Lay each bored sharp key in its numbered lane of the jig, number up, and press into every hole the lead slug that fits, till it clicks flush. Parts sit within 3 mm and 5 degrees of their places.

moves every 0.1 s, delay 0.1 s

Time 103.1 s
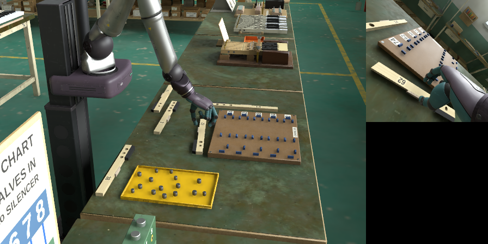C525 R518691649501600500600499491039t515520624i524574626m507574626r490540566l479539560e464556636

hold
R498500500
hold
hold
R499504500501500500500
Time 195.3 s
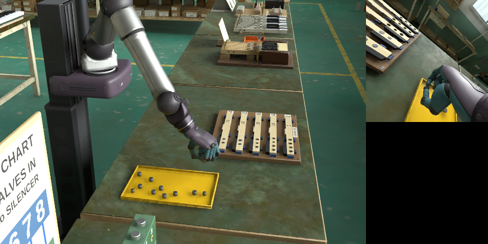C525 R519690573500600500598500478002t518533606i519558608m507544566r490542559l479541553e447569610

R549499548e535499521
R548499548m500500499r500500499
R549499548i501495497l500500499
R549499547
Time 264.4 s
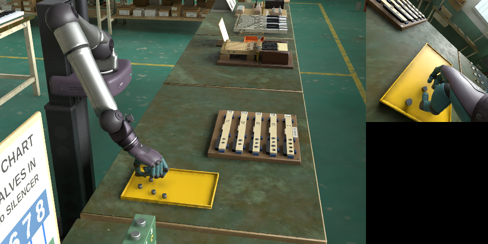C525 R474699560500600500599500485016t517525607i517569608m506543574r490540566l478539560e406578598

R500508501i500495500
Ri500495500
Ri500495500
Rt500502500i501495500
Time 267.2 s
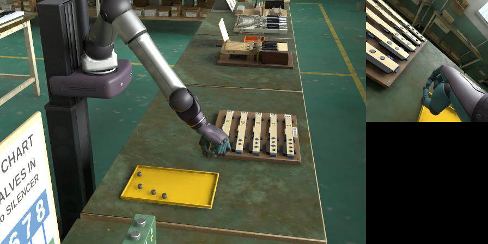C525 R532690581500600500599500485003t518533606i518557608m507545563r490542556l478542551e454573610

R565498524
R564498524
R564499524
R563499524
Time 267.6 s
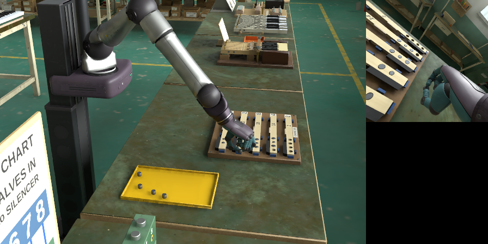C525 R551690588500600500599500485003t518533606i518557608m507545563r490542556l478542551e468576619

R560501523
R554503520
R539508515
R524511509
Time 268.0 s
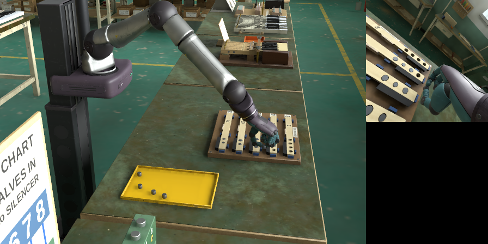C525 R572690596499600500599501485003t518533606i518557608m507545563r490542556l478542551e484584630

R509510504
hold
hold
hold
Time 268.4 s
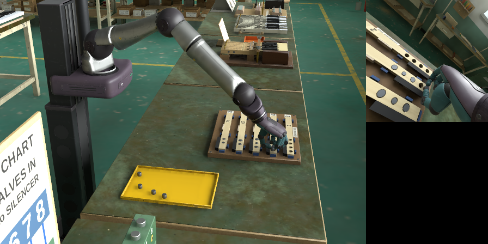C525 R578694598500600500599500485003t518533606i518557608m507545563r490542556l478542551e488589633

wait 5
R501499504
R503499508
R504499510
R504499509
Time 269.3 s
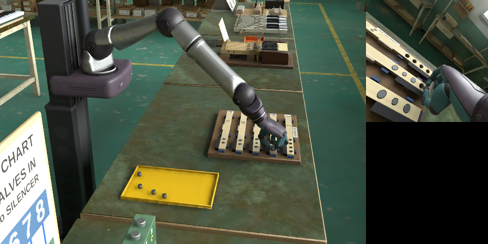C525 R579694599500600500599500485003t518533606i518557608m507545563r490542556l478542551e488589634

R502500505
R500501502
R499503501
R499504500
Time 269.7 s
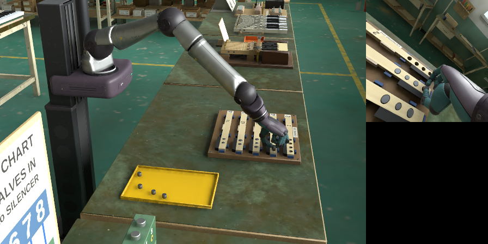C525 R580694601500600500599500485003t518533606i518557608m507545563r490542556l478542551e489589635

R499505500
R499504500
hold
hold
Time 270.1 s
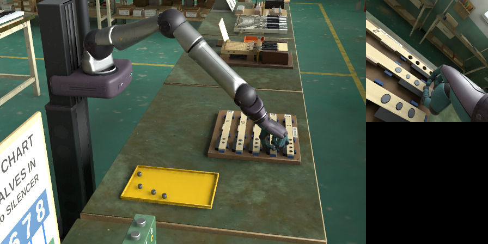C525 R580696601500600500599500485003t518533606i518557608m507545563r490542556l478542551e489590635

R499500500
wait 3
Rt500503499i501496498
Rt500499500i500499500
Rt500498500i500502500
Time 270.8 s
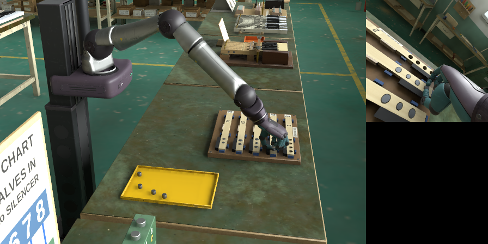C525 R580696601500600500599500485003t518533606i518557608m507545563r490542556l478542551e490591634

Rt500496500i499505500
Rt499491501i498512500m500499503r500499502l500499501
Rt500493501i499510500m500500506r500497503l500499504
Rt499497500m500499507r500499506l500499503
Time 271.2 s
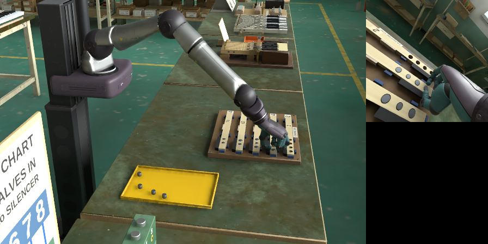C525 R580696601500600500599500485010t518528607i518563608m507544564r490542556l478541551e490591634

Rt500500499m500500506l501499505
Rm500500505r500500503l501499504
R499498501i500499500r500500502l501499504
R498493501r500500502l500500502
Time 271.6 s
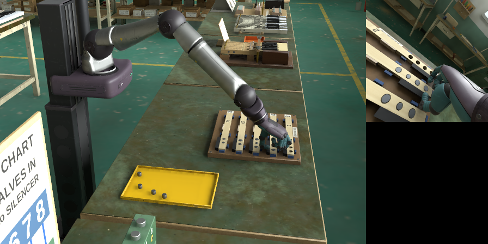C525 R580696601500600500599500485016t517525607i517569608m507544572r490540562l479540557e490591634

R498486501m500500501r500500502
R491481503500504500500r500500502l500500501
R479482508500509500500
R467488513500514500500
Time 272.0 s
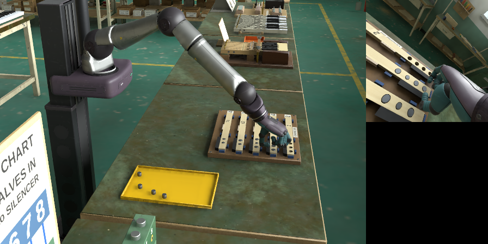C525 R579693601500600500599500484016t517525606i517568608m507544574r490540565l479539559e489588635

R462495516500516500500r500500501
R466502514500514500500
R477509509500510500500
R487511504
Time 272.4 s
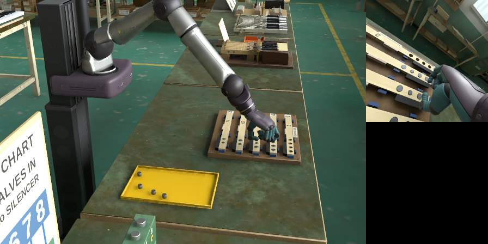C525 R567691606500600500594500466016t517525606i517568608m507544574r490540566l479539560e485575640

hold
hold
hold
hold
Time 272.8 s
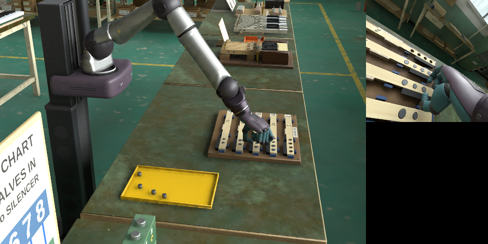C525 R565693607500600500593500464016t517525606i517568608m507544574r490540566l479539560e485576640

R499506501t500505500i500495500
R499510501
R499511501i501495500
Rt500502500i501495500
Rt500502500i501495500
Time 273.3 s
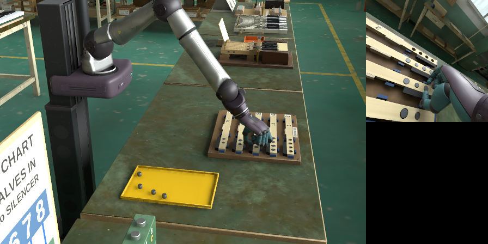C525 R565696607500600500593500464009t517529606i518564608m507544574r490540566l479539560e486578639

Rt500502500i500495500
Rt500503500i500499500
Rt500503500
Rt500500499i500498499
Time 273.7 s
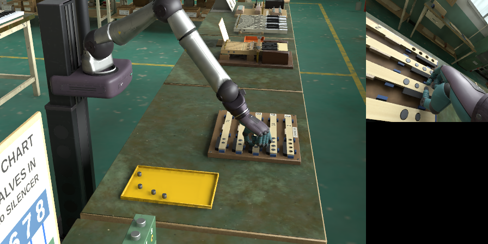C525 R566696607500600500593500464005t517532607i518560609m507544574r490540566l479539560e486578639

Rt501501499i501495498m500500499r500500499l500500499
Rt501502498i501494497m500500497r500500497l500500497
Rt500504498i501494497l501500497
Ri501494498m500500497r500500497
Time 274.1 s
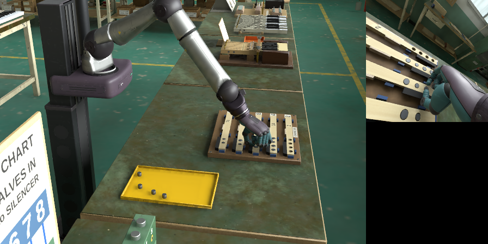C525 R566696607500600500593500464004t518532606i518560608m507544573r490540565l479539559e486578639

Rt500502500m500500497r500500497l501501498
Rt500502500i500498500m500500497l500500498
Rt500503500i500497500m500500497r500500497l500500498
R499498500t500504499i500496499m500500497r500500497l500500498
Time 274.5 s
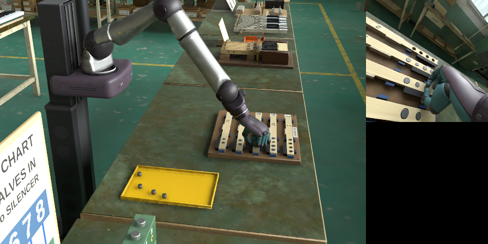C525 R565697607500600500593500464000t518536605i519554606m507544569r491540561l479540555e486578639

R499497500t501504499i501496499m500500497l500501498
R499495500t501504499i501497499m500500497r499501498l500501498
R499494500t500502500i500499500m500500497r499501498l500501498
R499493500t499502502i499500502m499500509r500500508l500499507
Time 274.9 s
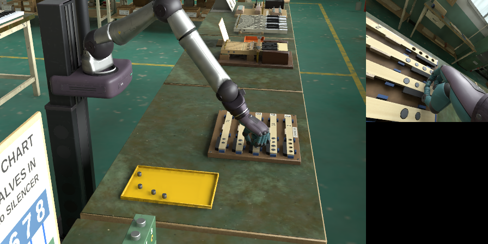C525 R565696607500600500593500464000t518539604i520551606m507544565r490540558l479540553e486578639

R499493500t499503502
R499493500r500500507
R499494500t501501499i501498499r500500501l500500501
Rt501502498i501496498m500500498r500500498l500500498
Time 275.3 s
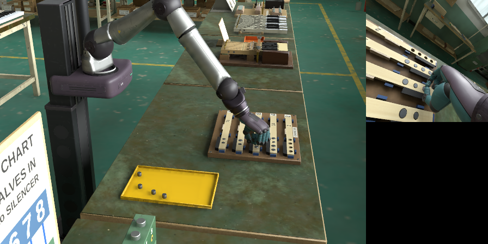C525 R565694607500600500593500464000t517541607i519552608m506543573r490540566l479539559e485576640

Rm500500497r500500497
Rm500500497r500500497l501500497
Rm500500497
Rr500501498l500501498
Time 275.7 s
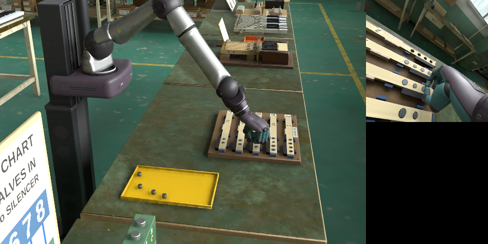C525 R565693607500600500593500464000t517540606i520551608m506544570r490540563l479539557e485576640

hold
R497496498t500501499i500500499
R492490495t500494500i499507500m500500502r500500502l500500501
R482487486500498500500t500487500i498515500m500499504l501498503
R469489474500496500500t500486500i498516500l500499504
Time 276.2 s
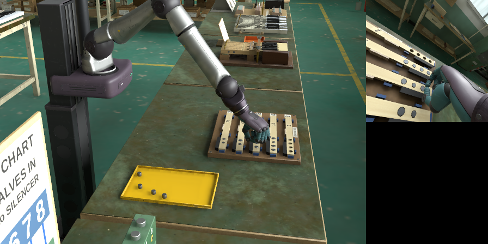C525 R563691605500600500593500464001t517535606i519558608m506543571r490541563l479540557e483574639

R457494463500494500500m500500502r500500502l500499503
R449498456500493500500m500501502
R446499454501492500500r500500502
R445499454501492500500e446503451
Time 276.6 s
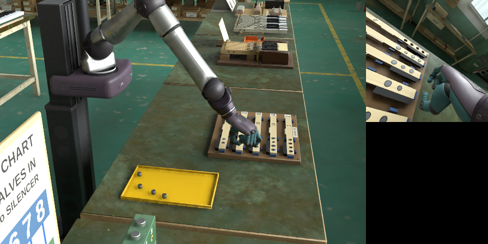C525 R548690592500600500596500471016t517525606i517569607m506543574r490541565l478539559e467572621

R445499454501492500500
R445499454500492500500
R445499454500492500500
R445499454500493500500
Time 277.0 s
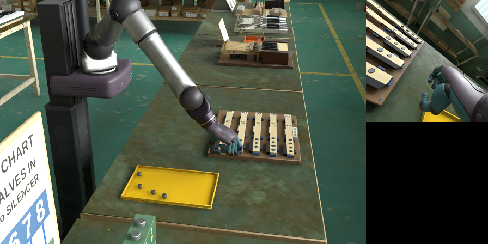C525 R532690578500600500598500479016t517525606i517569607m506544574r490541565l478539560e454573610

R445500454500493500500
R445499454500493500500
R445500454500492500500
R446499455500492500500
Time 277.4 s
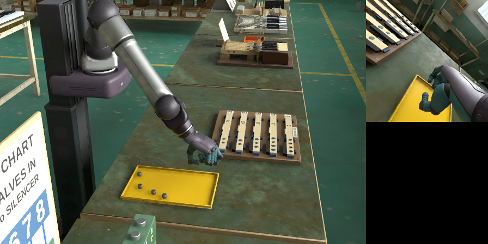C525 R514690562500600500599500488016t517525606i517569607m506544574r490541565l478539560e438576601

R445499455500492500500
R445499455500492500500
R448505458500493500500
R455515463500494500500
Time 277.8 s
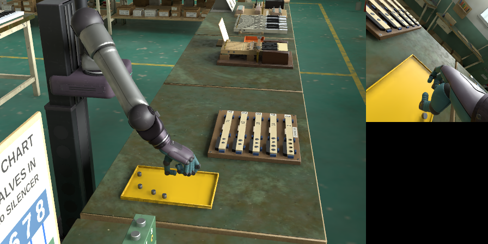C525 R494690544500600500600500498016t517525606i517569607m506544574r490541566l478539560e424583595

R467523474500496500500
R481526485
R492521495
hold
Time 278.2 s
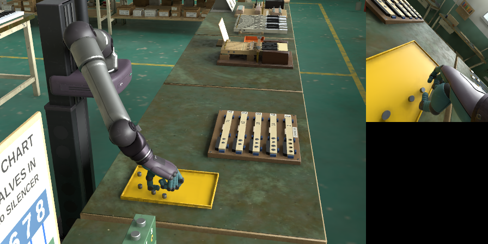C525 R486697537500600500600500502016t517525606i517569607m506544574r490541566l478539560e420591592

hold
R500500501
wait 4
R500499502
hold
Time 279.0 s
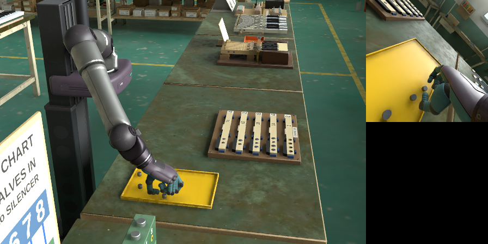C525 R486699537500600500600500502016t517525606i517569607m506544574r490541566l478539560e420593591

hold
R500499501
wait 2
R500503501t500505500i500495500
R500507501
R499507501i500495500
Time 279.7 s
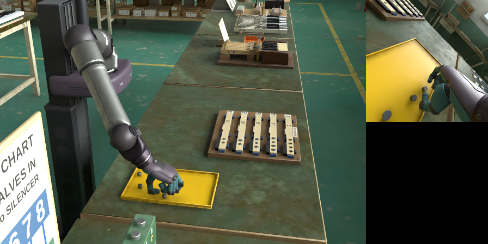C525 R486700537500600500600500502013t517527606i517567608m506544574r490541566l478539560e421594591

R499504501i500495500
Rt500501500i501495500
Rt500502500i501495500
Rt500503500i501495500
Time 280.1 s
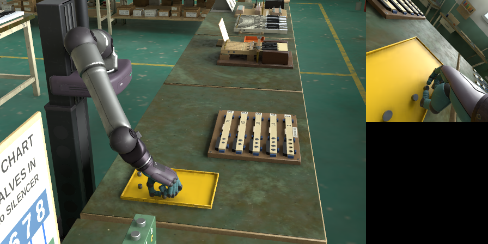C525 R486701537500600500600500502007t517530606i518562608m506544574r490541566l478539560e421595591

Rt500503500i500495500
Rt500504500i500497500
Rt500500499i500498499
Rt501503498i501496497m500500498r500500498l501501498
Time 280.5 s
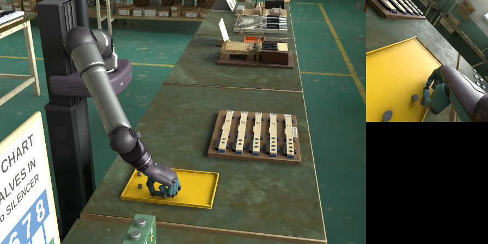C525 R486701537500600500600500502003t517533607i518558609m506544574r490541566l478539560e420595591

Rt501505497i501494496m500500497r500500497
Ri501495497m500500497l501501497
R500498501t500506498i501493497m500500497r499500497
R500490501m500500497r499500497l500500498
